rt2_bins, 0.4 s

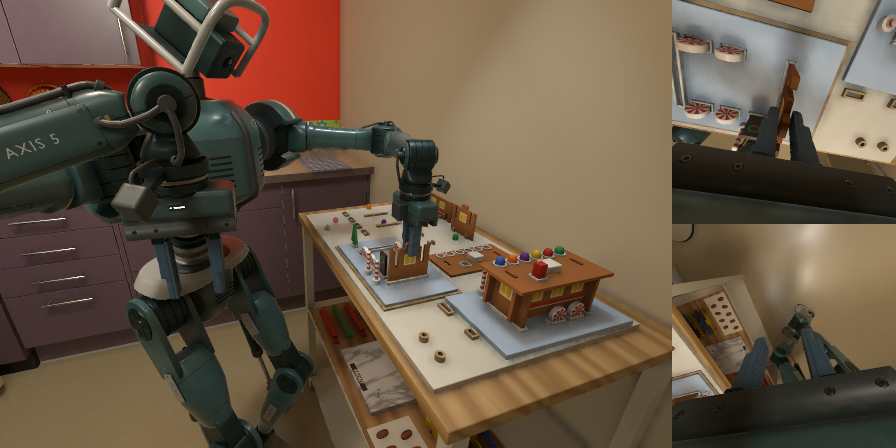R 310 -300 223, 0 0 -100, -76 -65 0, 40. L 466 140 106, 0 0 -100, 71 -71 0, 14. Base. Camera 620 -542 446, -41 83 -38, 90 44 0

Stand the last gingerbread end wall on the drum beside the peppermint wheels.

0 128 128 128 128 128 128 162 132 148 177 130 128 106 189 128 128 128
